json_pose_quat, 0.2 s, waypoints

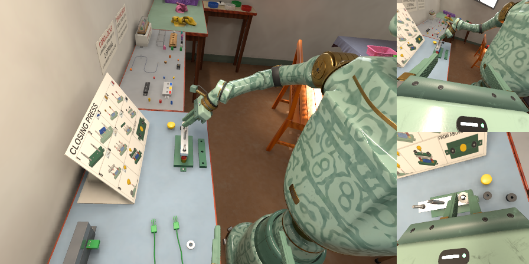R 470 -365 119, 64 1 -77, 0 -100 -1, 23. L 358 172 315, -14 -97 -18, -99 12 10, 110. Base. Camera 503 326 738, -10 -71 -70, -99 4 10
{"right": {"position": [0.470, -0.365, 0.119], "rotation": [0.003, -0.940, 0.000, -0.340], "gripper": 0.023}, "left": {"position": [0.358, 0.172, 0.315], "rotation": [0.504, 0.531, -0.555, 0.395], "gripper": 0.110}, "base": [0.000, 0.000, 0.000]}

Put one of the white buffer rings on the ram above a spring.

{"right": {"position": [0.469, -0.364, 0.115], "gripper": 0.019}, "left": {"rotation": [0.505, 0.530, -0.554, 0.396]}}
